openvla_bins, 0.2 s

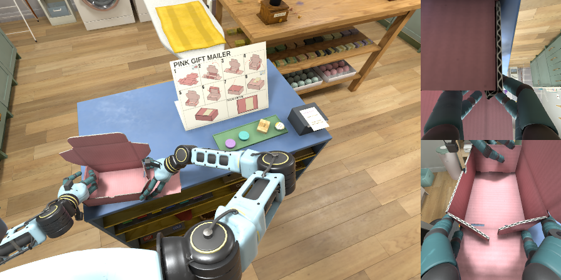R -242 154 854, -75 48 45, -20 -82 54, 112, tips 18 -67 131, 19 83 120, -19 63 132, -19 -60 133. L -452 138 816, -15 -37 92, -99 12 -11, 14, tips 18 10 132, 19 -20 134, -19 -24 131, -19 15 131. Base. Camera 1627, 2 -56 -83

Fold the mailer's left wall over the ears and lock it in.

128 128 128 128 128 128 255 128 127 128 128 128 128 128 128 128 128 127 128 128 128 128 128 128 128 0 128 121 122 128 130 127 128 128 128 128 128 128 128 128 128
